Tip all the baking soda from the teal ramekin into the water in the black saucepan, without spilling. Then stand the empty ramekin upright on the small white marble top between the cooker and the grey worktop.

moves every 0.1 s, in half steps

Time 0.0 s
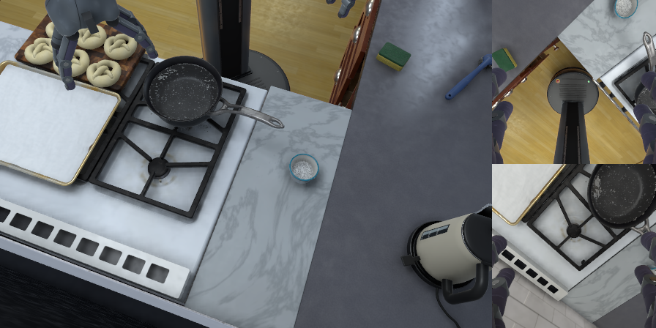C566 R431646371500600500588500547151t522413676i522587676m478587676r478413676e383600464 L568633409500600500412500453151t522588676i522412676m478412676r478588676e602585509

Rt500501500i500499500m500499500r500501500
R504500504500496498500t500509500i500491500m500491500r500509500 L502500502
R511500509500492494500t500512500i500488500m500488500r500512500 L502500504
R523502516499484488500t500511500i500489500m500489500r500511500 L503500510
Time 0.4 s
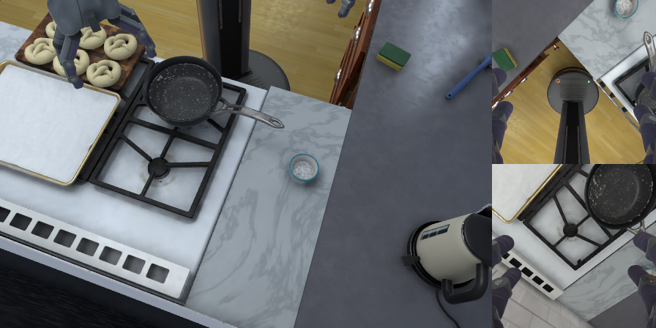C566 R433647372503600500586497551134t522423676i522577676m478577676r478423676e382601464 L568633410500600500412500453151t522588676i522412676m478412676r478588676e602585509

R536502525497474482500t500507499i500490499m500490499r500510499 L505500514
R548502533496466476500t500505500i500496500m500496500r500504500 L507500521
R558504536492462471500t500505500i500496500m500496500r500504500e469564508 L508500525
R566508537490458471500t500498500i500498500m500498500e475546516 L510502527
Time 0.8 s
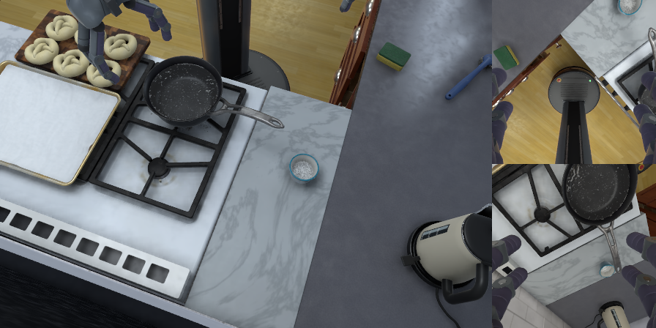C566 R445647379523597498567486573120t522430676i522570676m478570676r478430676e376613465 L569633415500600500412500453151t522588676i522412676m478412676r478588676e605585513

R569510539488458471500t500504501i500485501m500485501r500515501e479536519 L512502529
R574510537484458473500t500501500i500497500m500497500r500503500 L514500533
R578512535482458475500t500505500i500495500m500495500r500504500 L514502535
R584516536480460475500t500502499i500505499m500505499r500495499 L513502537
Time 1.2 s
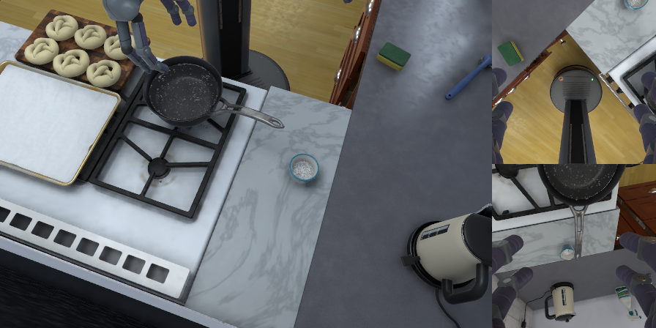C566 R463650388542591497537486592110t522433676i522562676m478562676r478437677e372620469 L572634422500600499412500453151t522588676i522412676m478412676r478588676e610584519

R590520534478460476500 L515502539
R594524531473460480500 L515502539
R598528527473462482500 L515502539
R601532521473466486500 L517502539
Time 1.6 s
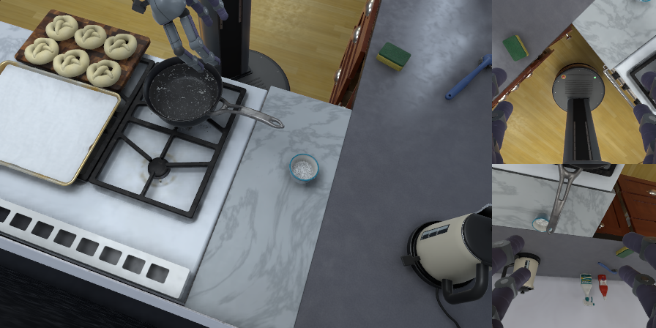C566 R484655394556583494506502600113t522434676i522566676m478566676r478434676e371625468 L576634431500600499412500453151t522588676i522412676m478412676r478588676e615585527

R603536515472470492500 L515502539e517500537
R600536509474474498500 L513502537e514500535
R594538503478478504500 L514502533
R590540496479482509500e560584410 L512502531e507502515
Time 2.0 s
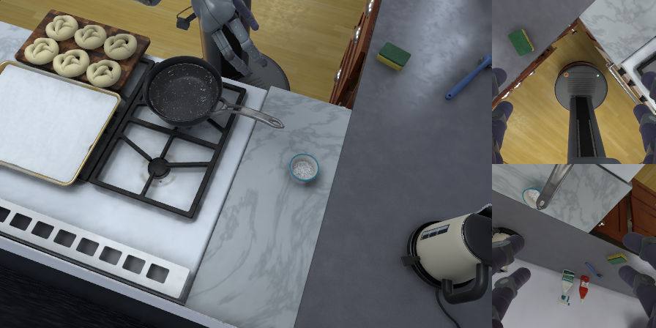C566 R506664396557582491486520597113t522434676i522566676m478566676r478434676e378641452 L579634439500600499412500453151t522588676i522412676m478412676r478588676e619586535

R589540490481486511500e570556417 L512502527
R595544491481486517500e588546410 L510502529
R595548487484488523500e600530411 L510500527
R590550478486492527500e606508419 L510502525
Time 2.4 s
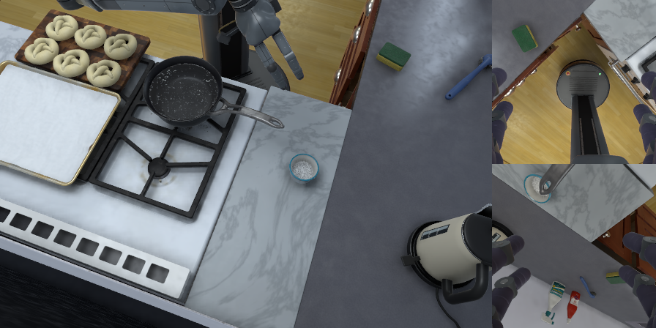C566 R525674393546588486473529592113t522433676i522566676m478566676r478434676e396651434 L581635445500600499412500453151t522588676i522412676m478412676r478588676e622587541

R586552472486496531500e613490426 L509502521
R582556468488498535500e617470434 L507502517
R577560463489500539500e628456443 L505500512
R573562459489502541500e634444453 L503500508
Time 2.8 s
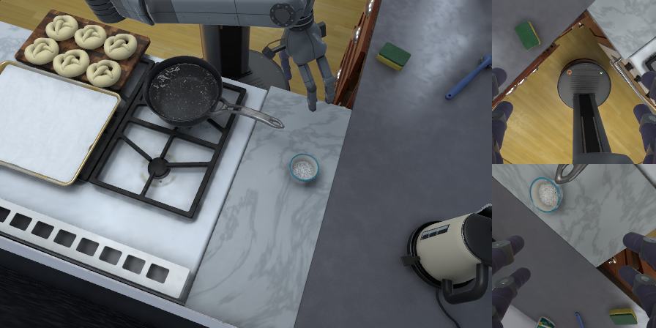C566 R543687385521596479463527589113t522433676i522566676m478566676r478434676e423645419 L582635448500600500412500453151t522588676i522412676m478412676r478588676e623588544

R567562455489504543500e638440470 L502500506
R555562452489506543500e642462482
R549560453489504541500e643484494
R541560455491504541500
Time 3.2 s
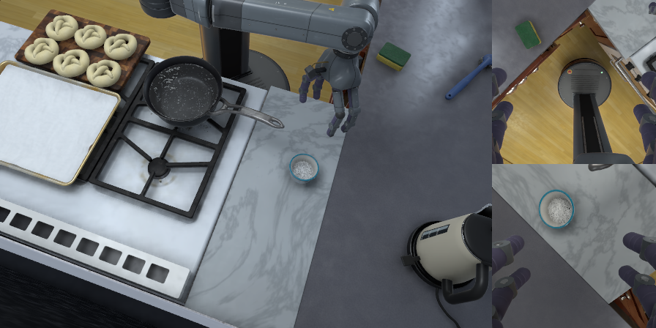C566 R555700374488595472457520588113t522433676i522566676m478566676r478434676e455637414 L582635449500600500412500453151t522588676i522412676m478412676r478588676e624588545

R535558454491502541500
R529560456491500539500
R521560459491496539500
R511558463493492538500
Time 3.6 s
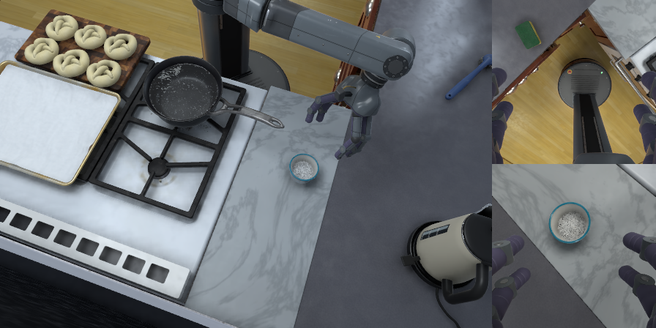C566 R560712365460585466450511586113t522433676i522566676m478566676r478434676e484639420 L582635449500600500412500453151t522588676i522412676m478412676r478588676e624588545

R500552468498488532500
R494544474500488526500
R489532483501488518500
R490520493501490510500
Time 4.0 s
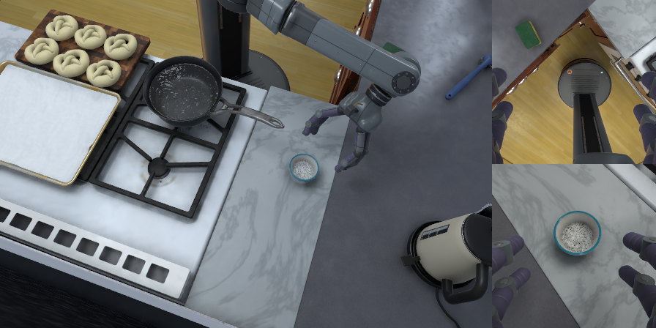C566 R558719359449577462441501581113t522433676i522566676m478566676r478434676e498644428 L582635449500600500412500453151t522588676i522412676m478412676r478588676e624588545

hold
R496506500
hold
hold
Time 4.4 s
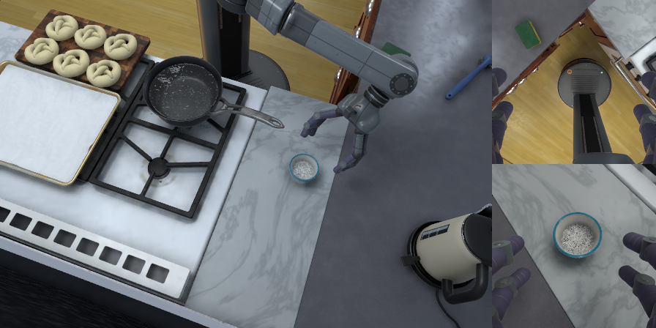C566 R558720359448577462441500580113t522433676i522566676m478566676r478434676e498645428 L582635449500600500412500453151t522588676i522412676m478412676r478588676e624588545

hold
Rt500503500i500499500m500499500r500501500
R494506500t500507500i500495500m500495500r500505500
R486516497
R477530490t500503500i500494500m500494500r500505500
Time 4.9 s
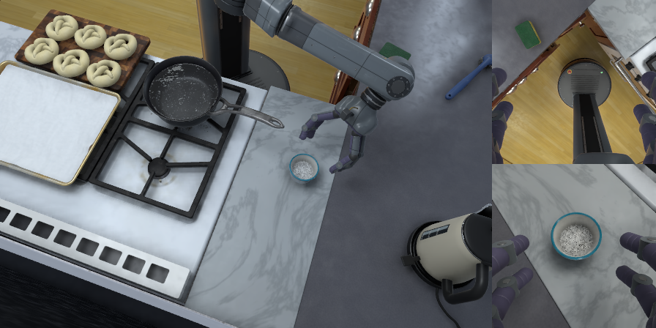C566 R556722359449577462441500580103t522440676i522562676m478562676r478438676e497645427 L582635449500600500412500453151t522588676i522412676m478412676r478588676e624588545

R469540484r500504500
R463544477
R467544478t500499500i500497500m500497500r500503500
R473540482t500504500i500490500m500490500r500510500
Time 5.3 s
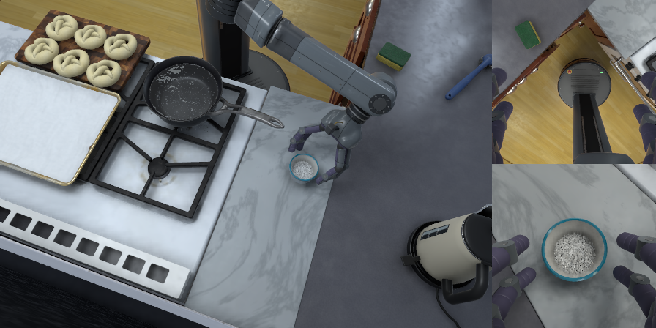C566 R549732354448577462441500581099t522439676i522558676m478558676r478442676e492649425 L582635448500600500412500453151t522588676i522412676m478412676r478588676e624588545

R479530487t500501500i500498500m500498500r500502500
R487520491t500501500i500503500m500503500r500497500
R492512495r500495500
R496504498
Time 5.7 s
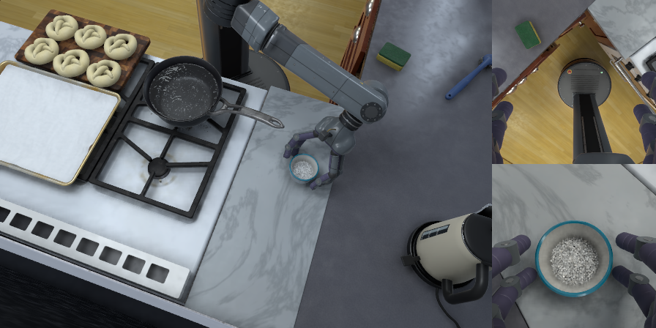C566 R546736352448577462441500581098t522441676i522558676m478558676r478442676e491652424 L582635449500600500412500453151t522588676i522412676m478412676r478588676e624588545

hold
hold
Rt500506500i500495500m500495500r500505500
hold
Rt500505500i500494500m500494500r500505500
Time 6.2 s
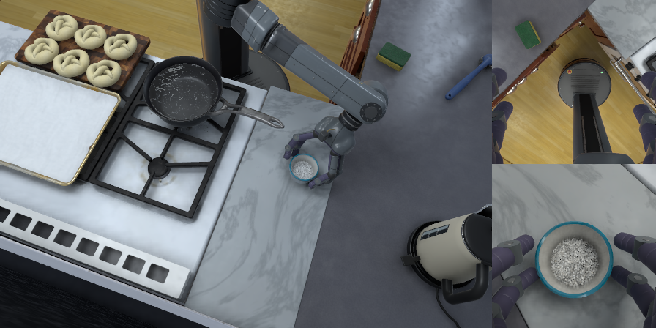C566 R546736352448577462441500581089t522446676i522555676m478555676r478445676e491652424 L582635449500600500412500453151t522588676i522412676m478412676r478588676e624588545

Rt500503500i500495500m500495500r500505500
Rt500504500i500495500m500495500r500505500
Rt500504500i500495500m500495500r500505500
R498500500t500505500i500495500m500495500r500505500
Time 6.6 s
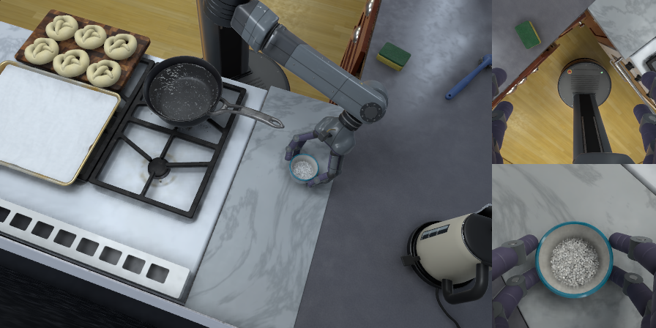C566 R546736352448577462441500581079t522451676i522549676m478549676r478451676e491652424 L582635449500600500412500453151t522588676i522412676m478412676r478588676e624588545

Rt500505500i500495500m500495500r500505500
Rt500505500i500495500m500495500r500505500
Rt500500501i500495500m500495500r500505500
Rt500499500i500500501m500495500r500505500
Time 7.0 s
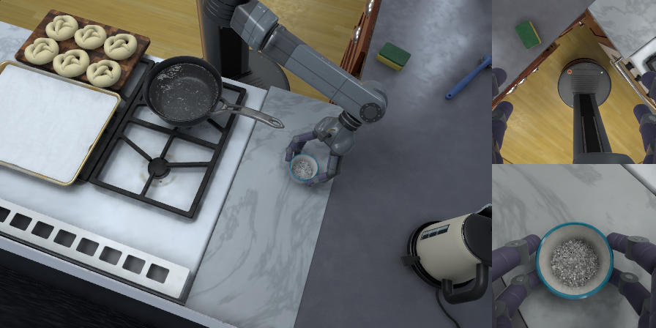C566 R546736352448577462441500581074t522453676i522546676m478543676r478457676e491652424 L582635449500600500412500453151t522588676i522412676m478412676r478588676e624588545

Rm500495500r500505500
Ri500501500m500495500r500505500
Rt500501500i500498499m500499500r500501500
Rt500508499i500489498m500490498r500509498
Rt500514498i500480497m500481496r500518496
R500498500t500517497i500476495m500476494r500524494
R502490500
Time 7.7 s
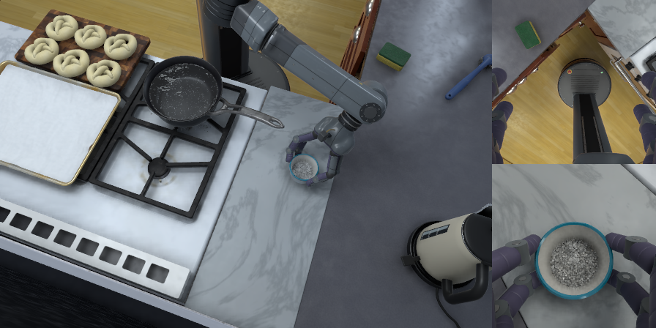C566 R546736352449577462441500581070t522455675i522544676m478540675r478460675e491652424 L582635449500600500412500453151t522588676i522412676m478412676r478588676e624588545

R504480500m500477495
R508462499
R512446499
R520428499
